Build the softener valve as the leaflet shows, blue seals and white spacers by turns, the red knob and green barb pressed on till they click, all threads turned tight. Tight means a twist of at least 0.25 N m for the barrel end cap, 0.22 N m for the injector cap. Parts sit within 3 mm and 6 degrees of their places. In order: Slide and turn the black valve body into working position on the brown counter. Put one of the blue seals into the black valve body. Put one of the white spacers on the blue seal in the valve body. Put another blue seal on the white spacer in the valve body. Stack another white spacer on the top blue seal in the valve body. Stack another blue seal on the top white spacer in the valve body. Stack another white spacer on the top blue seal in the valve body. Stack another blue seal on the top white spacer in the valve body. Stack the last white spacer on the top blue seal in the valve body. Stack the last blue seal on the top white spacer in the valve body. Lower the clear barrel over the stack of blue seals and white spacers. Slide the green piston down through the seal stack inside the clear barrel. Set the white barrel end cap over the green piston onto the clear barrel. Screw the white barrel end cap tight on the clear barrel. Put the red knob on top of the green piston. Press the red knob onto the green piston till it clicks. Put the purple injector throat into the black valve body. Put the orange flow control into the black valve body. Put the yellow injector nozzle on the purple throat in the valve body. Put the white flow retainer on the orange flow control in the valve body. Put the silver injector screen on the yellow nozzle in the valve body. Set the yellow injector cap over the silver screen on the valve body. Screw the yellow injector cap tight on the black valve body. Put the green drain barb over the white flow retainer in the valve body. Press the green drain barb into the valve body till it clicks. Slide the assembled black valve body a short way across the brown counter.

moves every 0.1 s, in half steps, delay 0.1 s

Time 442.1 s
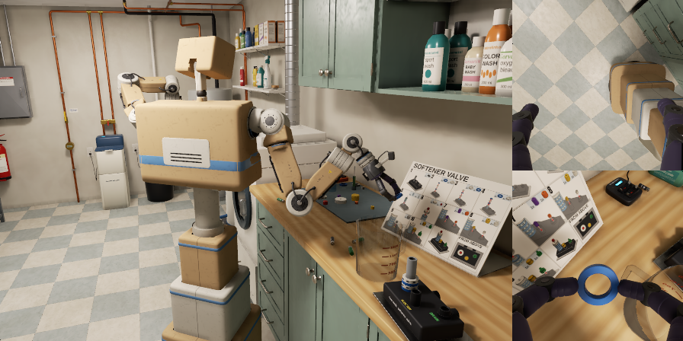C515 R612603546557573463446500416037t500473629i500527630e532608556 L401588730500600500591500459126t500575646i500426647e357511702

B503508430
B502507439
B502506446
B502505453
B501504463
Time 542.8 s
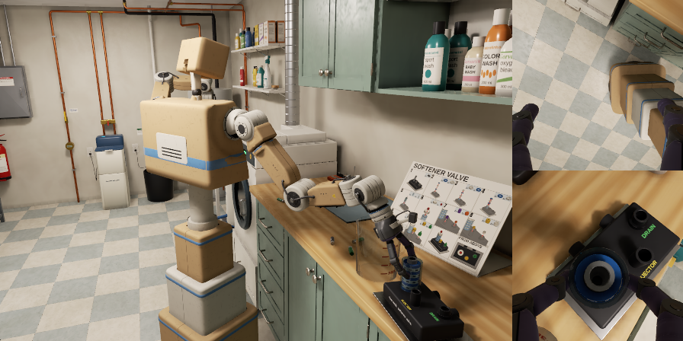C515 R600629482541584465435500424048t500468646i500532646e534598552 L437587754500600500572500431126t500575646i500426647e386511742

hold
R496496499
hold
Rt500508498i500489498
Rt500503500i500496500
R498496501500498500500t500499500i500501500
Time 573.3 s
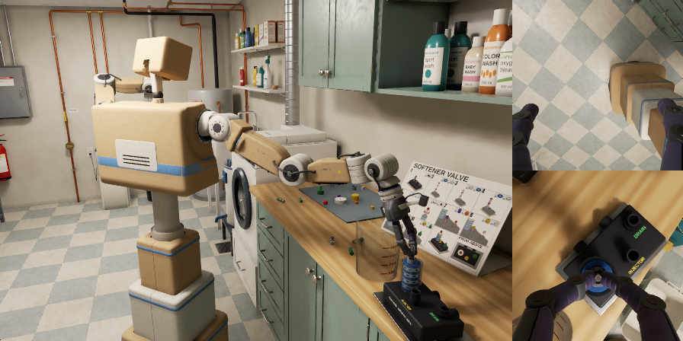C515 R600616482531591473435500424003t500490646i500510647e529573538 L373587727500600500587500451126t500575646i500426647e327511703

Rt500483499i500517499
Rt500474500i500527500
Rt500475500i500526500
Ri500517500
hold
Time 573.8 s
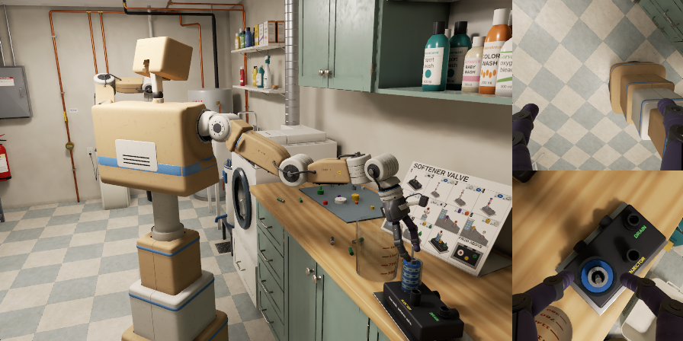C515 R600616482531591473435500424056t500463646i500536647e529573538 L373587728500600500587500451126t500575646i500426647e327511703

hold
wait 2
R498494499
R498490499
R496484501500498500500
R494476508
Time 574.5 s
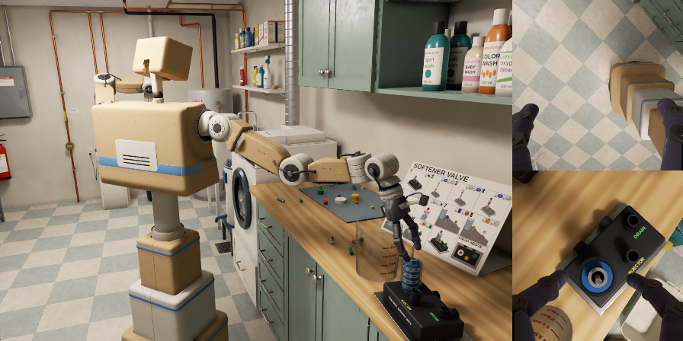C515 R600615482531591473435500424064t500459646i500540647e530573538 L373587727500600500587500451126t500575646i500426647e327511703

R489460521499494498500
R483446539499488496500
R478440557499482496500
R475442564499478496500
R479456553499482498500
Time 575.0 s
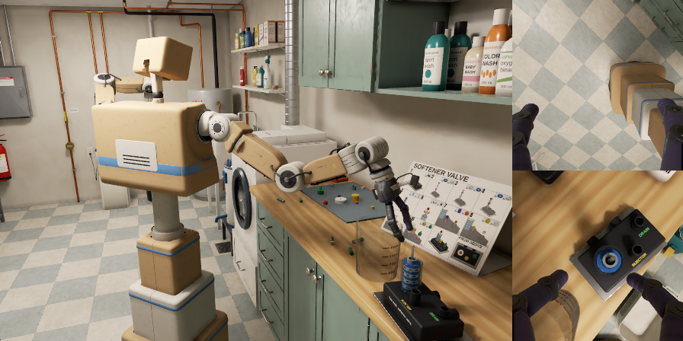C515 R597603492536590475443500418064t500459646i500540647e527579539 L373587728500600500587500451126t500575646i500426647e327511703

R484472535500488500500
R492484519500494500500
hold
hold
hold
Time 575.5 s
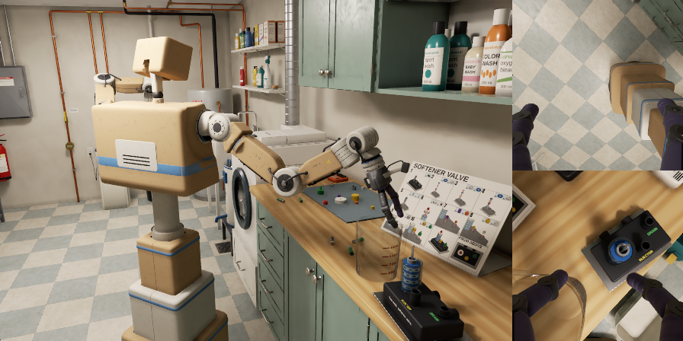C515 R595598498538590477449500414064t500459646i500540647e524582539 L373587727500600500587500451126t500575646i500426647e327511703

R496496499
B501500505
B502499516
B504499528
B505498538
B507498549
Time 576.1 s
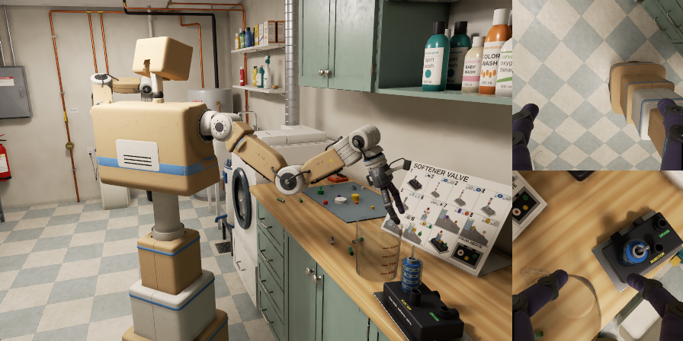C515 R599598507539590479453500412064t500459646i500540647e528582545 L368587726500600500589500455126t500575646i500426647e323511700

B508497559
B509497565
B510497572
B511497576
B511497579
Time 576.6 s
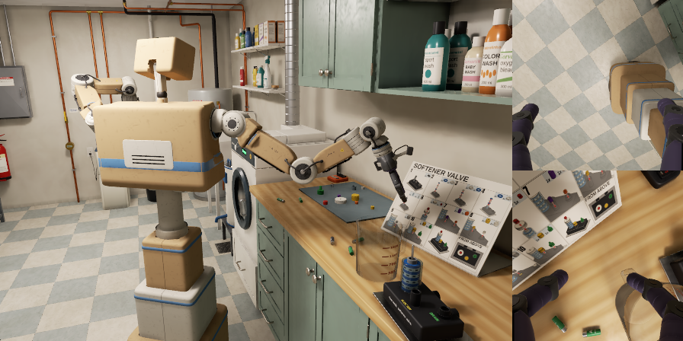C515 R619598554543590488473500404064t500459646i500540647e541582576 L346587718500600500597500476126t500575646i500426647e307511682

B511497579
B511497578
B511497578
B511497572
B510498566
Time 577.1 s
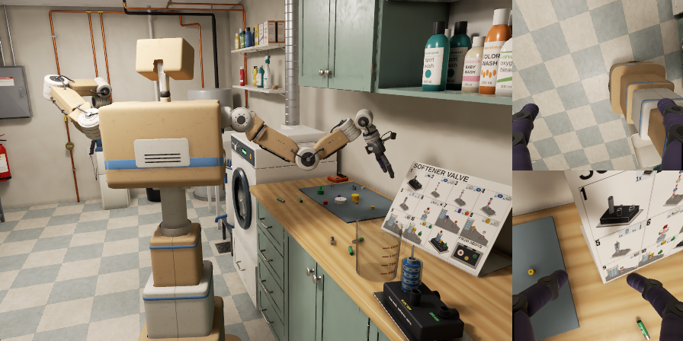C515 R628598622544590501502500400064t500459646i500540647e547582620 L319587699500600500600500505126t500575646i500426647e293511654

B508498560
B507498549
B506498541
L499498498 B504499529
B502499518
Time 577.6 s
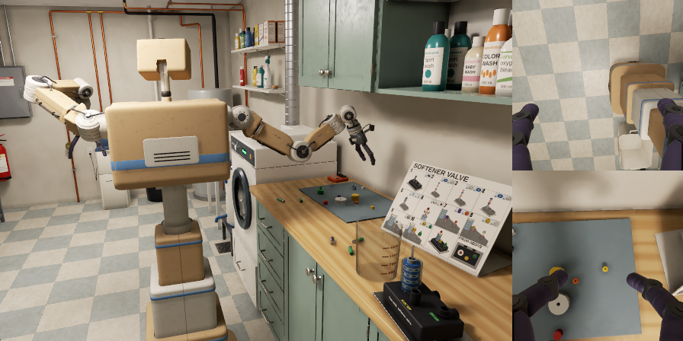C515 R623598669543590510522500402064t500459646i500540647e544582650 L304587683500600500597500525126t500575646i500426647e288511633

hold
hold
hold
hold
hold
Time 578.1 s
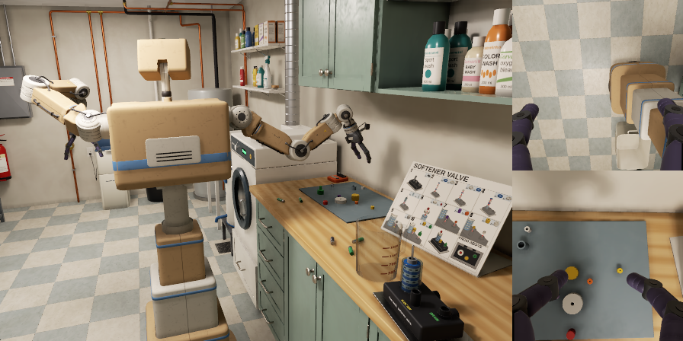C515 R621598676543590511525500403064t500459646i500540647e543582655 L303587680500600500596500528126t500575646i500426647e287511629

R492508500499498504500
R483522505498494509500
R470542510496490516500
R460558514493486522500
R455570516491486527500
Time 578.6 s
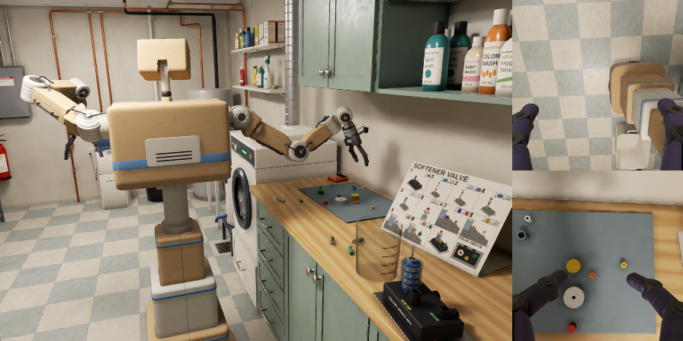C515 R617604677537592511529500404064t500459646i500540647e541584656 L303587680500600500596500528126t500575646i500426647e287511629

R451578519489484528500
R451580519491484527500
R453578518490484525500
R457576517490486523500
R462574514491486521500
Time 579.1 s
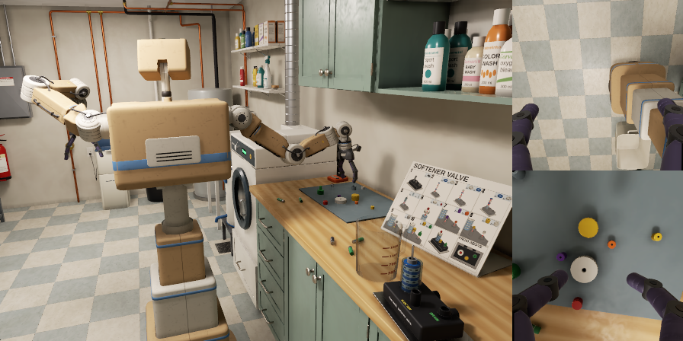C515 R605625683512599505542500409064t500459646i500540647e538588659 L303587680500600500596500528126t500575646i500426647e287511629

R473556509493490514500
R485534504496496507500
R492514500
hold
hold
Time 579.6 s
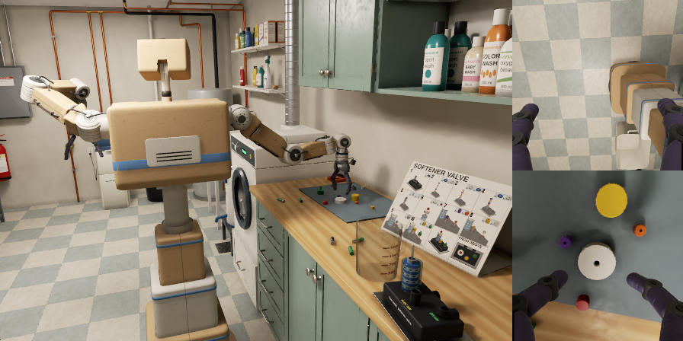C515 R598639685500600499549499413064t500459646i500540647e536588663 L303587680500600500596500528126t500575646i500426647e287511629

hold
hold
hold
R498498499
R498498501
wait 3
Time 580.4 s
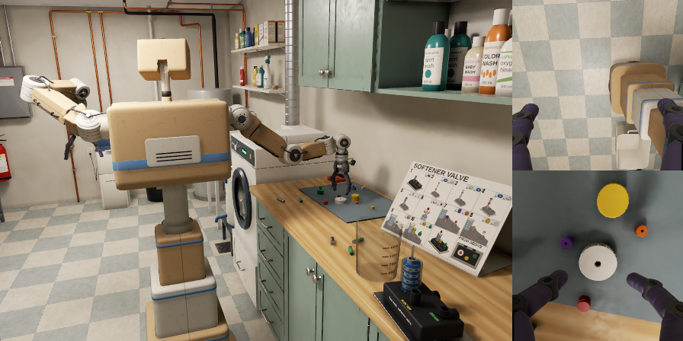C515 R598639686500600500549500413064t500459646i500540647e536588663 L302587680500600500596500528126t500575646i500426647e287511629

R499504496
R499514498500498500500
R498530499
R499538498
R499536498502500499500
R499528498
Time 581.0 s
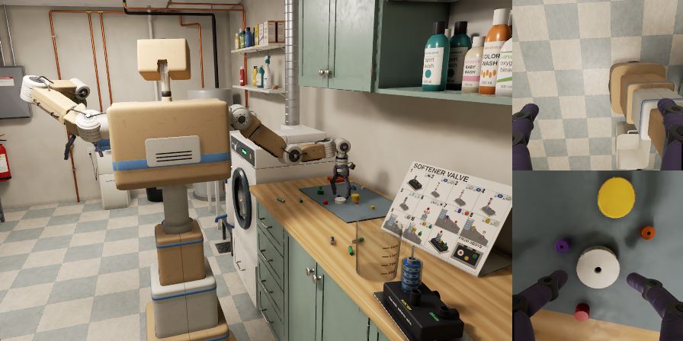C515 R598645686500600499549500413064t500459646i500540647e535589664 L302587680500600500596500528126t500575646i500426647e287511629

R499518496
R499508496500500500500
hold
hold
hold
